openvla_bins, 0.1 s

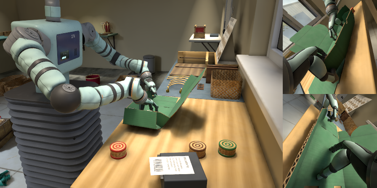R 29 104 1045, 5 93 37, 71 -29 64, 80, tips 12 -9 104, 18 83 106, 3 84 105. L 58 25 1222, 15 98 11, -44 -3 90, 19, tips 14 -16 90, 14 -60 90, 5 -36 61. Base. Camera 1279, -2 -94 -35

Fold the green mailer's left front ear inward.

128 128 128 128 128 128 245 128 128 128 128 128 128 128 128 128 132 130 120 128 141 133 32 128 133 129 127 123 129 128 128 130 128 128 128
